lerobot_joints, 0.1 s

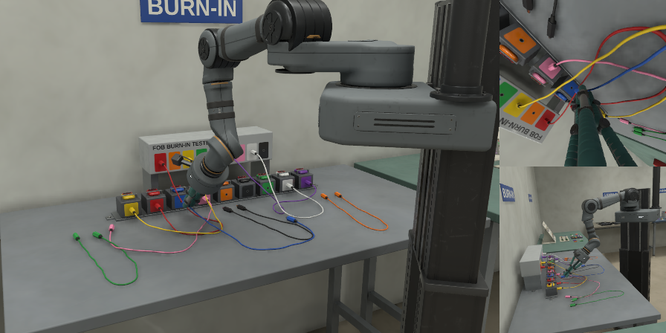R joints -15 61 92 101 19 -69 109, 549 -305 52, 51 -51 -69, -49 49 -72, 8. Torso joints 939. Base. Camera 113 973 526, 19 -95 -26, -98 -20 0
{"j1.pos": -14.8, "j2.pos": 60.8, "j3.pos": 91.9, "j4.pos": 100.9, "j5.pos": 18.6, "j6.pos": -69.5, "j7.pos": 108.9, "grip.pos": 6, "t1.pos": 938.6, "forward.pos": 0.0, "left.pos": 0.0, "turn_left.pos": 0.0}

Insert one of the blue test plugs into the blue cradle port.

{"j1.pos": -13.2, "j2.pos": 59.3, "j3.pos": 93.6, "j4.pos": 97.6, "j5.pos": 17.7, "j6.pos": -67.5, "j7.pos": 108.3, "grip.pos": 0, "t1.pos": 938.7, "forward.pos": 0.0, "left.pos": 0.0, "turn_left.pos": 0.0}
